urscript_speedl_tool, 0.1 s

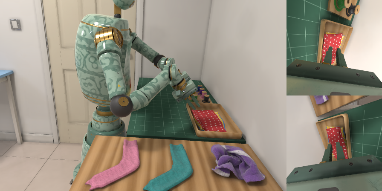R 271 397 917, 65 76 -3, -76 65 3, 14. L 279 400 1103, 65 76 -3, 76 -65 -3, 14. Base. Camera 521, 1 36 93, 100 -4 0

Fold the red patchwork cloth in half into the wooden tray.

speedl(in_tool([0.005, 0.017, -0.035, -0.11, 0.00, -0.01]), a=5) # right
rq_move(222) # right
speedl(in_tool([0.034, -0.019, -0.038, 0.18, -0.01, -0.01]), a=5) # left
rq_move(222) # left
set_base([0.000, 0.000, 0.00])
